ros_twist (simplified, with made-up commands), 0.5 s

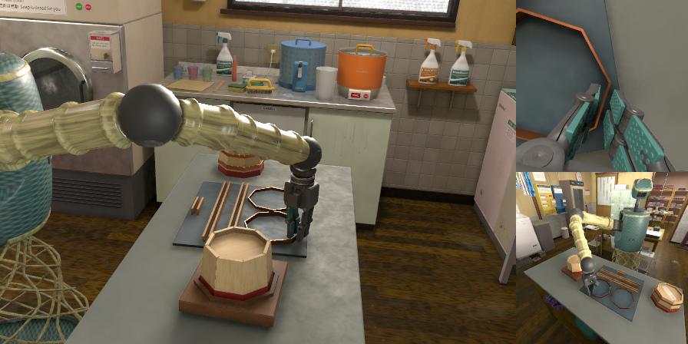R 858 -308 33, 1 0 -100, 66 -75 0, 17. Camera 428 -1408 724, 25 88 -40, 97 -25 4

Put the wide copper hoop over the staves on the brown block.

twist: {linear: {x: 0.000, y: -0.001, z: -0.001}, angular: {x: 0.00, y: 0.00, z: 0.00}}
gripper: {position: 0.000}
